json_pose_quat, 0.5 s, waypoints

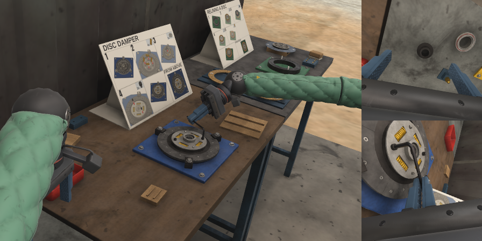R 663 -599 77, 50 71 -50, 29 41 87, 4. L 753 71 176, 0 0 -100, 0 100 0, 110. Camera 406 534 707, 22 -85 -48, -94 -32 12
{"right": {"position": [0.663, -0.599, 0.077], "rotation": [0.152, 0.262, 0.825, 0.477], "gripper": 0.004}, "left": {"position": [0.753, 0.071, 0.176], "rotation": [0.001, 0.000, -1.000, -0.001], "gripper": 0.110}}

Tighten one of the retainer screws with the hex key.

{"right": {"position": [0.657, -0.605, 0.075], "rotation": [0.184, 0.314, 0.808, 0.464], "gripper": 0.000}}
